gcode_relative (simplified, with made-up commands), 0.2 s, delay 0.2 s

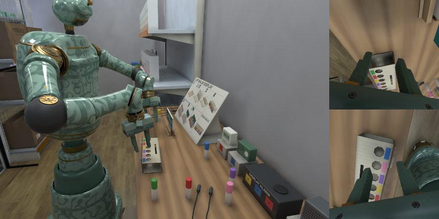R 401 -260 105, 14 4 -99, -86 -49 -14, 42. L 420 9 100, 12 -43 -90, 94 -23 23, 42. Base. Camera 491 -956 506, 0 94 -33, 100 0 -1

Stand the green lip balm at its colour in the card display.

T1 G91 G1 X2.3 Y-21.2 Z0.4 A-4.2 B-3.7 C5.8 S42.4
T2 G91 G1 X0.6 Y21.1 Z1.5 A5.5 B-4.3 C-5.3 S41.7
